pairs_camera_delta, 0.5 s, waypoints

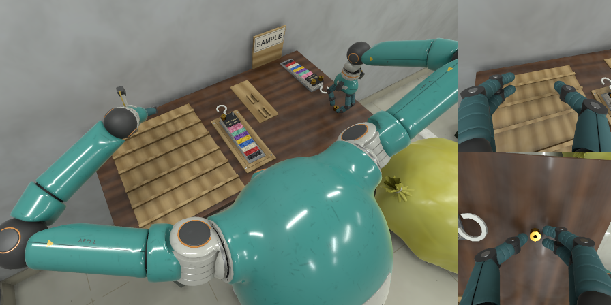R 423 -185 1063, 2 57 82, 58 66 -47, 23, tips 0 -20 144, 12 21 146, -12 20 146. L -290 -125 849, -17 -24 95, 97 -22 11, 63, tips 0 41 146, 12 -40 147, -12 -40 146. Base. Camera 811, -3 -56 -83

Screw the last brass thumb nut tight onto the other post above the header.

R: position x=+0 y=+2 z=+2 rotation rx=+0.1 ry=+0.0 rz=+0.0 grip=-5 thumb thumb_x=+0 thumb_y=+4 thumb_z=+1 index index_x=+0 index_y=-7 index_z=+1 middle middle_x=+0 middle_y=-6 middle_z=+1 | L: position x=+0 y=+0 z=+0 grip=+1 thumb thumb_x=+0 thumb_y=+0 thumb_z=+0
